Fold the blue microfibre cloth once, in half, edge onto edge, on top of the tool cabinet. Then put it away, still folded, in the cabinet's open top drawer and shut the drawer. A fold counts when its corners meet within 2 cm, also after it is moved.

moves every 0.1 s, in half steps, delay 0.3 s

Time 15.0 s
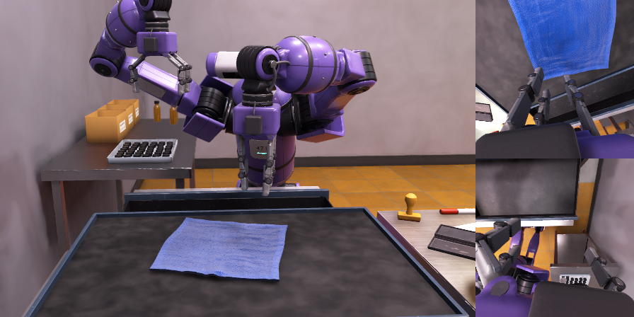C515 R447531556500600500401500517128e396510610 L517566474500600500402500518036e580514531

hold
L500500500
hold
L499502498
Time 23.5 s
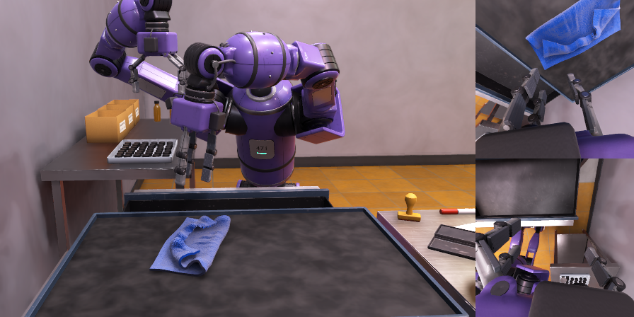C515 R447532556500600500401500517128e396510610 L474568485490599502465498406055e549511534

L500500506500490494500
hold
hold
hold
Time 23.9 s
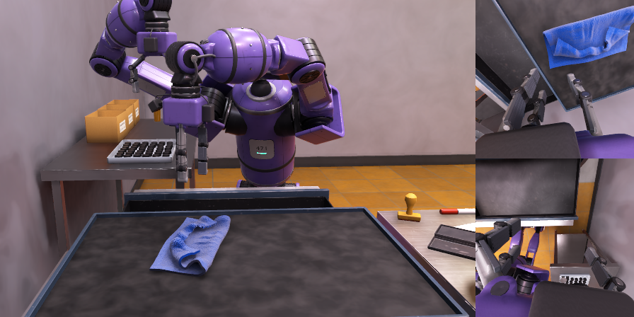C515 R447532556500600500401500517128e396510610 L473567489500600500483500402055e543509537

L506504492501498502506e504496501
L511508480502496506520
L517516464501494512500
L525524454502492516533
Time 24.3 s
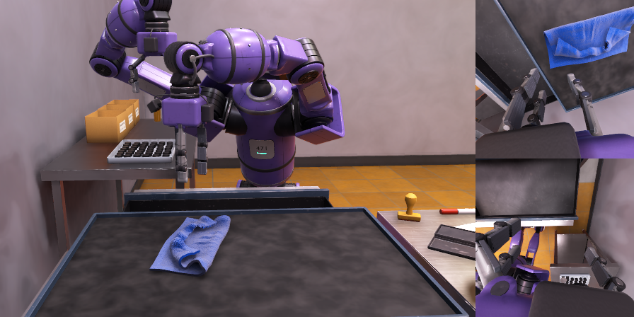C515 R447531556500600500401500517128e396510610 L474568488500600500483500401055e543509537

L528528449504492515500
L527526447504492515520
L523528448504490515500
L524530450504490515521
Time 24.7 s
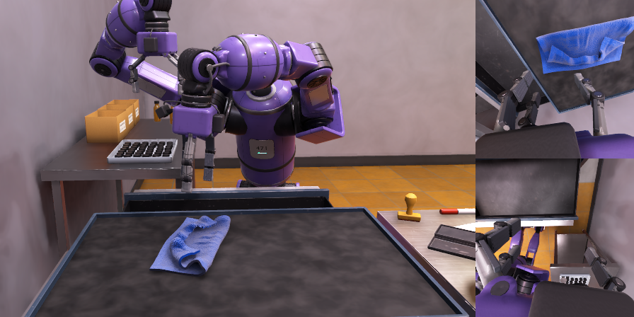C515 R447532556500600500401500517128e396510610 L478572479490599502488501401088e549513533

L524534450505490517500
L524534450505490517517
L519538455504492514500
L506540463503494512506
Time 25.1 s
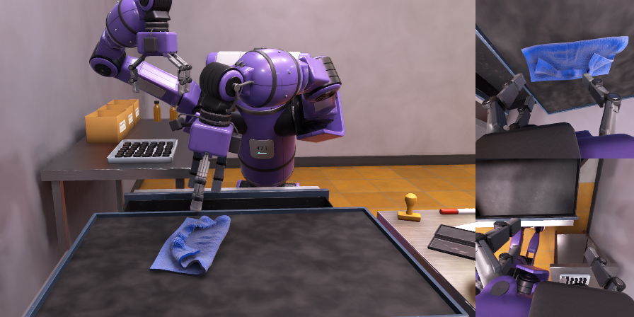C515 R447532556500600500401500517128e396510610 L483578470479598504494503400116e552520529

L492546479502496508500e493530496
L479548493
L471540502
L464530506498500501500
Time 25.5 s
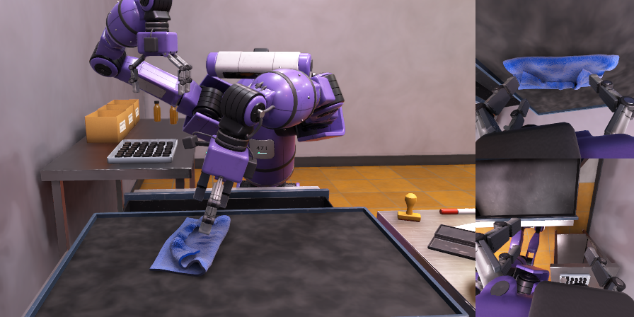C515 R447532556500600500401500517128e396510610 L485588460468595506500507400128e553531526

L459520509499500502500
L453508509499500504500
L450500507502498508500
L447498510503500512500
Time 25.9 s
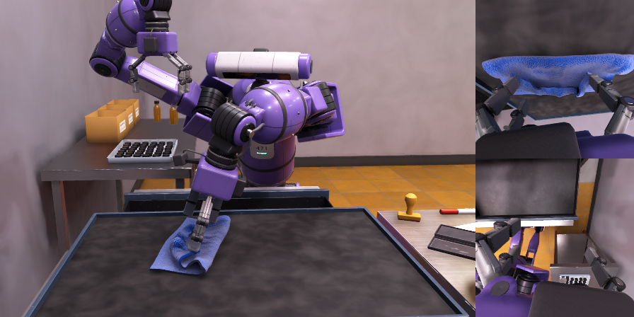C515 R447531556500600500401500517128e396510610 L478595461468594506500506400128e548535526

L449496510503500518500
L451492509502500522497
L459476509504500522500
L472460512503502518490
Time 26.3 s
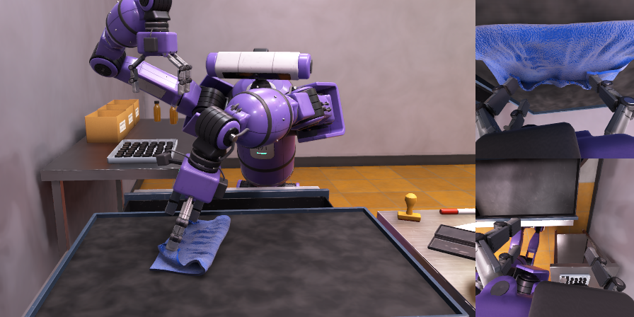C515 R447532556500600500401500517128e396510610 L467594463459591508499508400128e542539526

L493450521497504505490
L513446532493506489470
L527446545491508475500
L533452551491510465469
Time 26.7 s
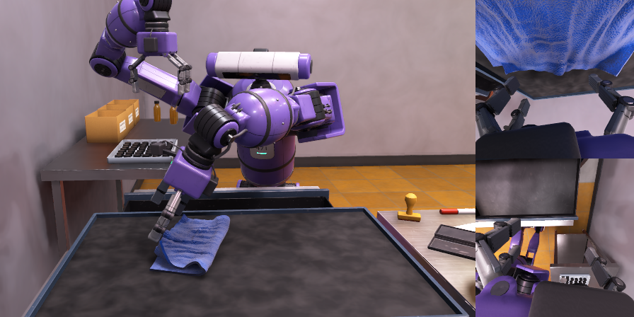C515 R447532556500600500401500517128e396510610 L461587466450586509497509400118e546536526

L533454553490512463500
L531458554492512463473
L529460552491512461500
L524462551492512463484
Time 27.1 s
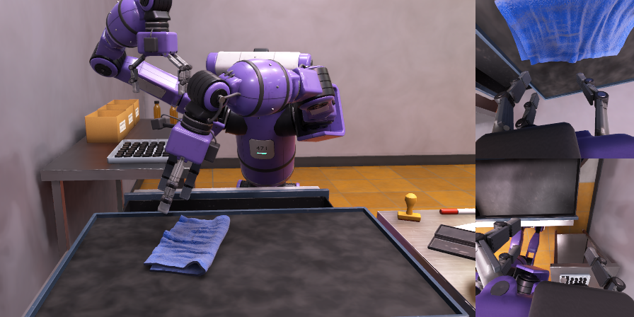C515 R447532556500600500401500517128e396510610 L467576477470595505491502400078e549522529

L517472541496508470500e474464528
L513482525499504480500e479476520
L508492512499504490500
hold
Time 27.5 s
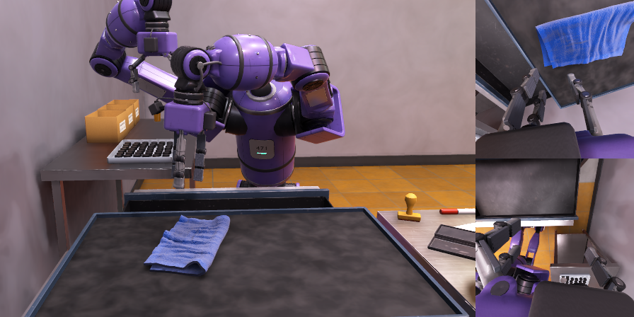C515 R447532556500600500401500517128e396510610 L472568487495600500484499401055e545511535

hold
hold
hold
hold
L499506490501496504503
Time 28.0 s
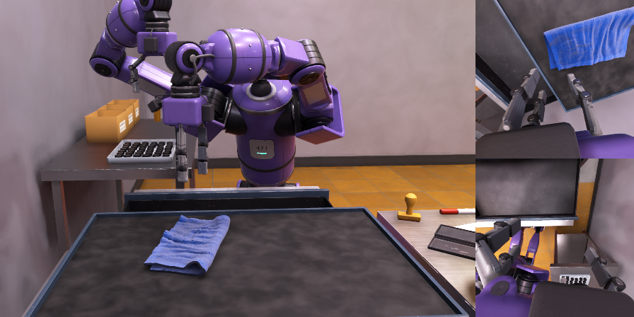C515 R447532556500600500401500517128e396510610 L473567489500600500482500402055e543510536

L497512480503494510509
L494522464505490517500
L493530450505486526516
L492536442508484529500
L491536438508482531506
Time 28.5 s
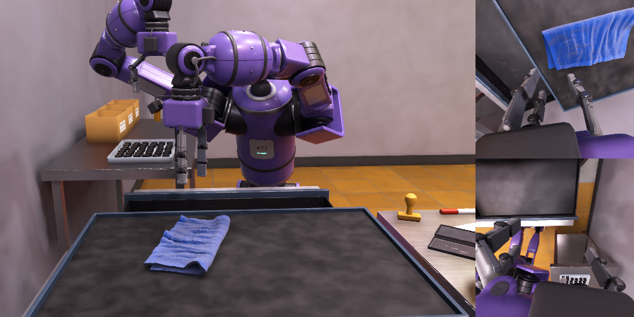C515 R447531556500600500401500517128e396510610 L473568487497600501484500401055e544511535

L489538437508482531500
L489540439510484530505
L490540447509486526500
L491538459508488521500
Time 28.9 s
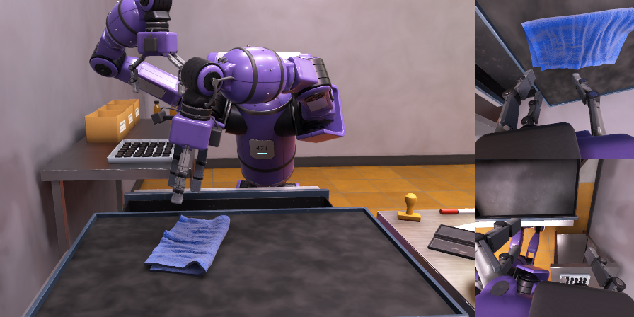C515 R447532556500600500401500517128e396510610 L471577473473596505498505400078e547525528

L491536475504492514500
L493534489
Re500500500 L495532497e499510498
L496528499500500500500
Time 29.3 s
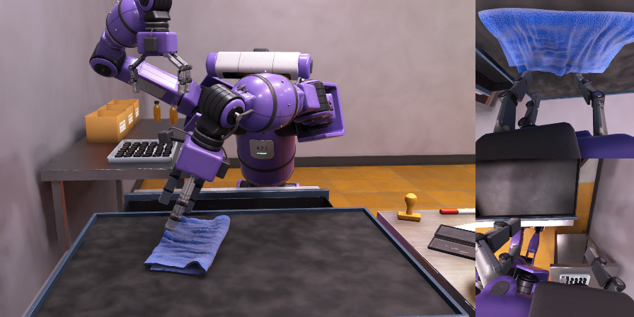C515 R447532556500600500401500517128e396510610 L469585463456589509506512401083e545536526

L498522501
L498514501
L500506500
hold
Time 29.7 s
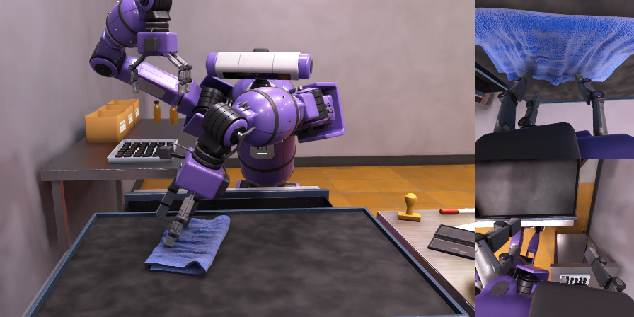C515 R447532556500600500401500517128e396510610 L468592462455589508507513401083e545539525

hold
hold
L501504504498502501508
L502506508498504501515
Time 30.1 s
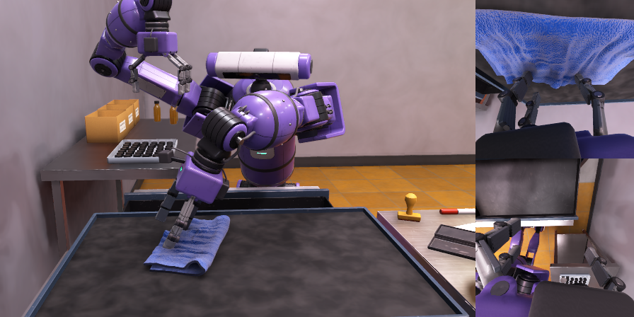C515 R447531556500600500401500517128e396510610 L468593462455589508507512401083e545539525

L503506510498504501500
L502508508498504501521
L502510508
L502506508498502501509
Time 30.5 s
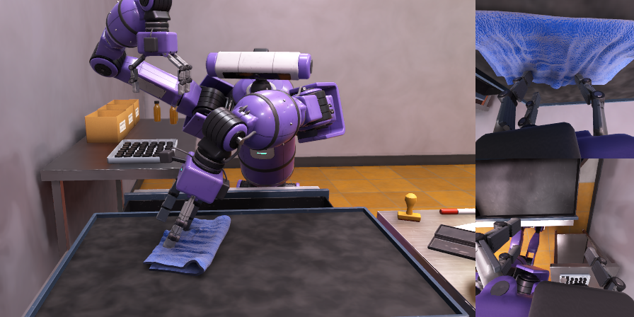C515 R447531556500600500401500517128e396510610 L468593464455589508505511401088e548538525

L502504508498504501500
L500506508498504501508
L500508508
L502506508500502500500
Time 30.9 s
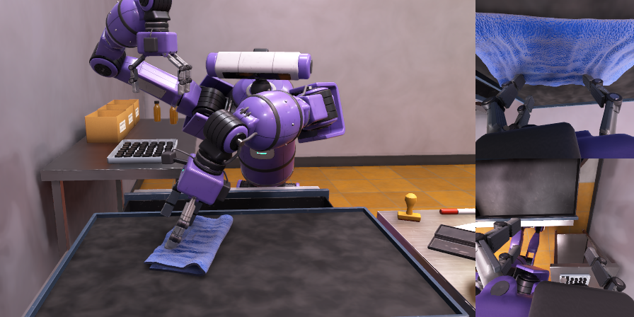C515 R447531556500600500401500517128e396510610 L468594465455589508502510400111e551538524

hold
L501504502
hold
hold
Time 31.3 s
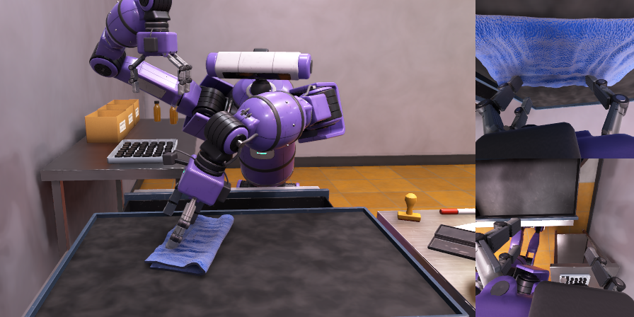C515 R447531556500600500401500517128e396510610 L469595467455589508501509400119e553537524

L500492500
L501480502500500500495
L504464505499502498500
L507452511496504495490
L510448522494506487484e497446513
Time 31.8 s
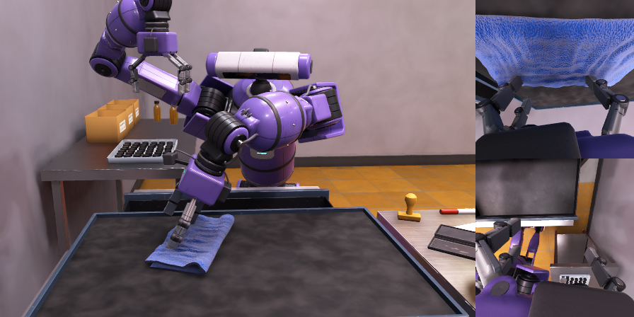C515 R447532556500600500401500517128e396510610 L469594467455589508501509400118e554536524

L514452536492508479470e498438517
L514452544491510475500
L513456546493510473478
L511458549494510471500
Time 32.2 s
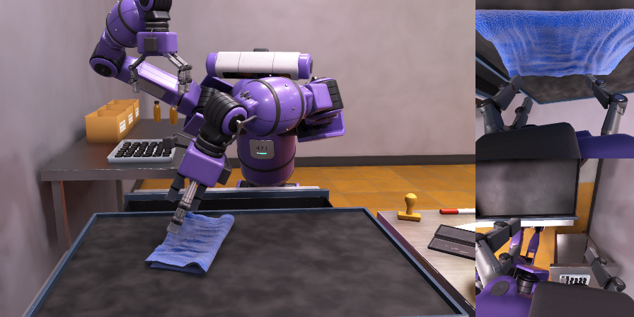C515 R447531556500600500401500517128e396510610 L471585470461592507498506400105e554526527

L511460549494512471480
L509460547495512472500
L510462543495512474489
L508472535497508480500
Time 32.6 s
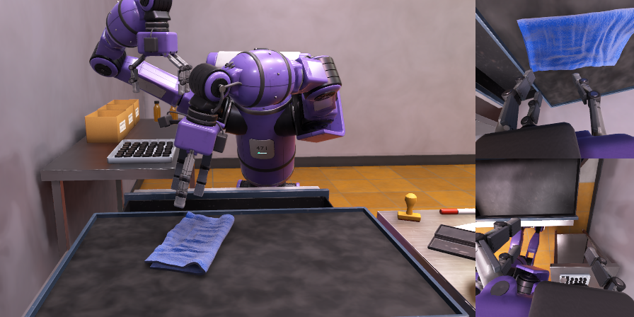C515 R447532556500600500401500517128e396510610 L473575481481598503491501400072e551515531

L504482524498506486500
L503492512
L501498502499500498500
L500500500
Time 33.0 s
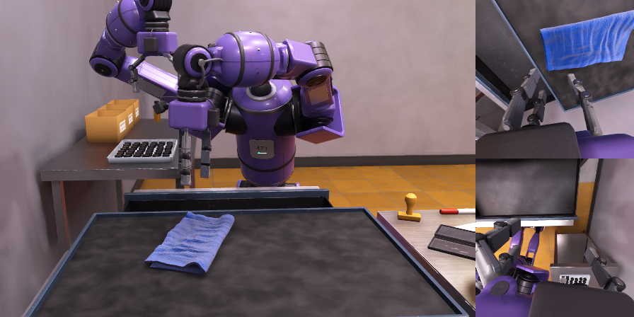C515 R447531556500600500401500517128e396510610 L475568489498600500483500401056e547509535

hold
hold
hold
L503510497500502500496
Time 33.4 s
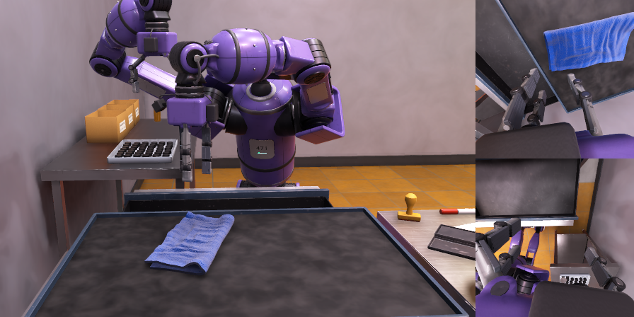C515 R447532556500600500401500517128e396510610 L475567490500600500483500401056e547509535

L506524492500504500485e503504497
L511544487500506500500
L514556484500508500475
L518566481500508500500
L516566481500508500497
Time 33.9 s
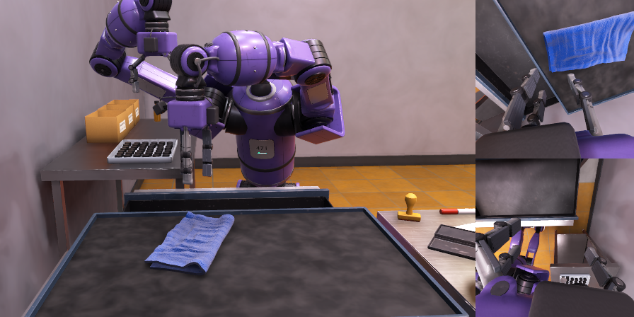C515 R447532556500600500401500517128e396510610 L476570489500600500481500402055e547510535

L511558487
L506548492500504500500e502518491
L503540495e501512496
L502532499
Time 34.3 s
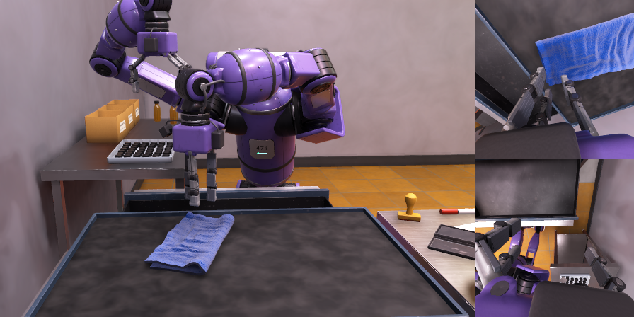C515 R447532556500600500401500517128e396510610 L480585485500600500475500403027e550517531

L502524499
L500514500500500500505
hold
L501504502500500500509
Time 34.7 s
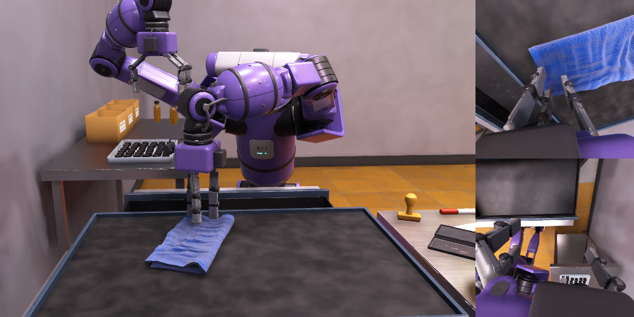C515 R447532556500600500401500517128e396510610 L480593484500600500474500404027e551520530

hold
L501504502500500500513
L499504504
hold
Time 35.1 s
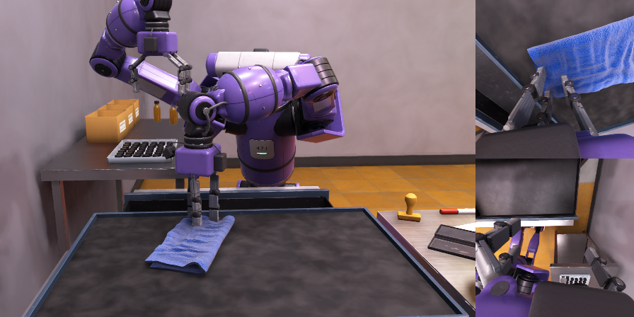C515 R447531556500600500401500517128e396510610 L480594485500600500474500403027e551520529

L501504502
L501502502
L501494502
L501482504500500500508
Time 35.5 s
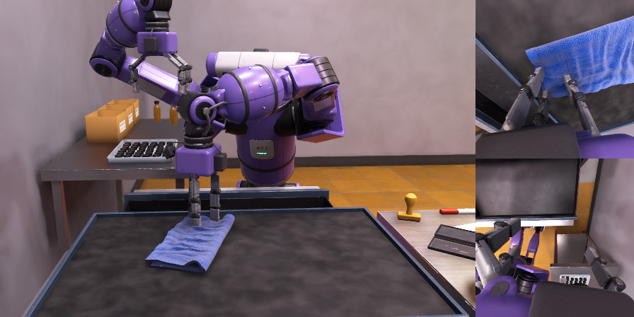C515 R447531556500600500401500517128e396510610 L481594485500600500474500403039e551520530

L508468508494496502500
L514460515490494503516
L519462516488494503500
L518474514488494503500
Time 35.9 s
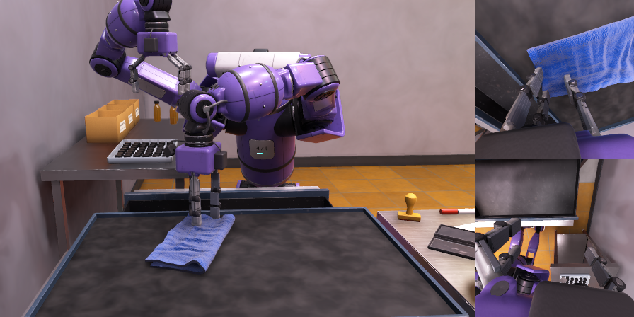C515 R447532556500600500401500517128e396510610 L481591486500600499474499403040e553517530

L510488508
L503496503498500501500
hold
hold
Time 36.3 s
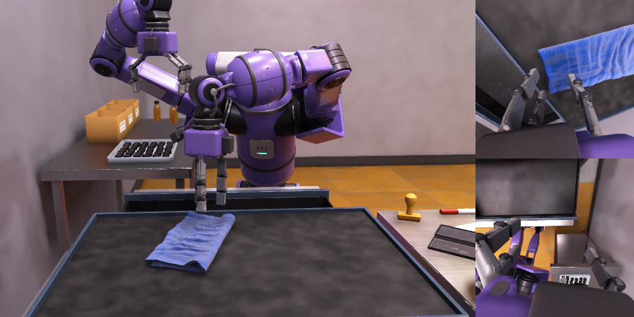C515 R447531556500600500401500517128e396510610 L485584489498600490479490403056e560510532

L500510500e496498501
L500522500
L500530500
L500536500
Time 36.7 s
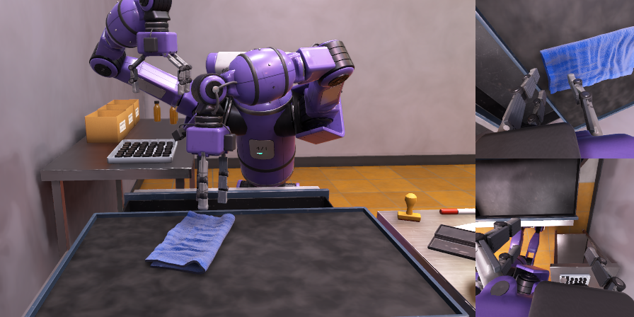C515 R447531556500600500401500517128e396510610 L485584489498599490479490403056e560510533

L501534502
L502526501
L502518499
L499510498500500500486
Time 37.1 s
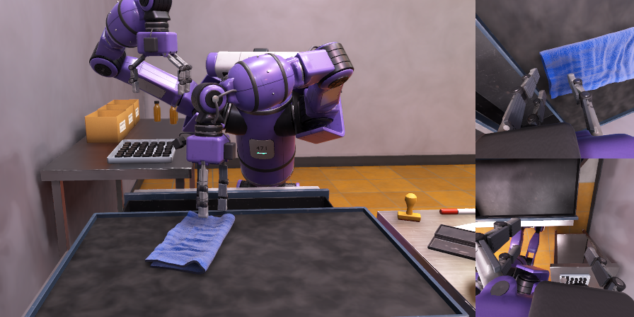C515 R447532556500600500401500517128e396510610 L485591489498600490478490403056e560513531

L498506494
L497502490500500500472
L497502488
L497502488500500500460
